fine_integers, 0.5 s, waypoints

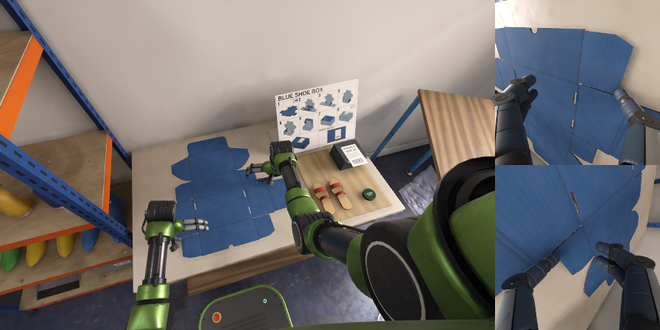R 605 -198 37, 27 60 -75, 29 69 66, 52, tips 0 -35 145, 12 34 146, -12 34 146. L 427 111 47, 0 -47 -89, 0 89 -47, 118, tips 0 67 146, 12 -68 146, -12 -68 146. Base. Head -16 56. Camera 101 -20 927, 54 -15 -83, -28 -96 0
60506,-19815,3740,5652,27445,10372,5222,0,-3493,14521,1152,3439,14633,-1152,3439,14633,42700,11140,4725,-44,30474,-7522,11779,0,6676,14608,1152,-6813,14642,-1151,-6813,14642,0,0,0,-2807,9770

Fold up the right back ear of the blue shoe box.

58402,-17331,3649,5758,27373,10482,5472,0,-3805,14539,1152,3460,14659,-1151,3460,14659,40626,13880,4537,-50,30504,-7645,12304,0,7176,14508,1151,-6768,14628,-1151,-6768,14628,-15,52,3,-2790,9776
